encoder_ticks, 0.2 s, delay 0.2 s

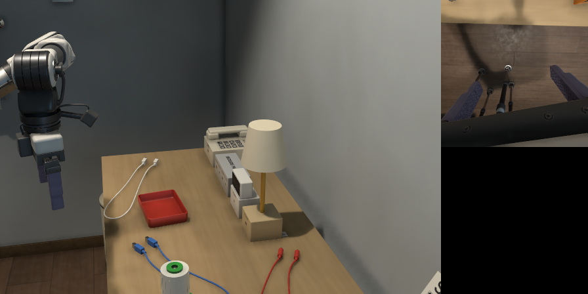R joints -8 112 74 112 63 96 71, 487 -336 1045, 0 0 -100, 0 -100 0, 110. Torso joints 590. Base. Camera 365 -1263 1494, 42 82 -38, 89 -46 0
1957,3326,2885,3322,2766,3138,2861,110,590,0,0,2048

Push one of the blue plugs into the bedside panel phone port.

1957,3326,2885,3322,2766,3138,2861,110,590,77,61,2005
